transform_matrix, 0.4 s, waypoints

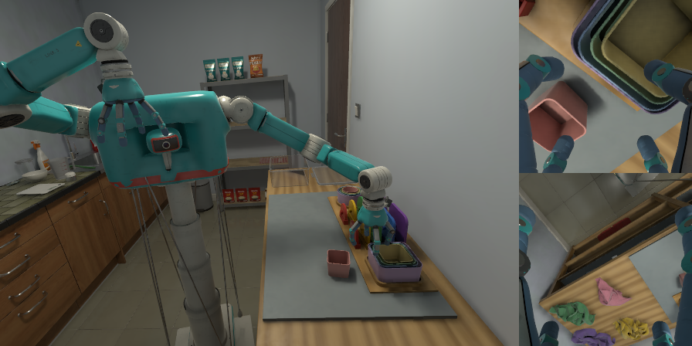R 355 0 1386, 0 0 -100, 0 100 0, 126, tips 0 -73 123, 72 0 123, 0 72 123, -72 0 123. L 359 623 970, 0 0 -100, 28 96 1, 83, tips 0 47 123, 50 0 123, 0 -50 123, -50 0 124. Base. Camera 1001 215 1485, -93 11 -34, 15 99 -9
right matrix: -1.000 0.000 -0.002 0.355 0.000 1.000 -0.001 0.000 0.002 -0.001 -1.000 1.386; gripper: 0.126; thumb: 0.000 -0.073 0.123; index: 0.072 0.000 0.123; middle: 0.000 0.072 0.123; ring: -0.072 0.000 0.123
left matrix: -0.961 0.278 0.004 0.359 0.278 0.961 0.005 0.623 -0.002 0.006 -1.000 0.970; gripper: 0.083; thumb: 0.000 0.047 0.123; index: 0.050 0.000 0.123; middle: 0.000 -0.050 0.123; ring: -0.050 0.000 0.124
base: 0.000 0.000 0.000

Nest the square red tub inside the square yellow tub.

right matrix: -1.000 0.000 -0.001 0.355 0.000 1.000 -0.001 0.000 0.001 -0.001 -1.000 1.386
left matrix: -0.924 0.383 -0.005 0.333 0.383 0.924 0.013 0.544 0.010 0.010 -1.000 0.948; gripper: 0.071; thumb: 0.000 0.042 0.123; index: 0.037 0.000 0.122; middle: 0.000 -0.037 0.122; ring: -0.038 0.000 0.123
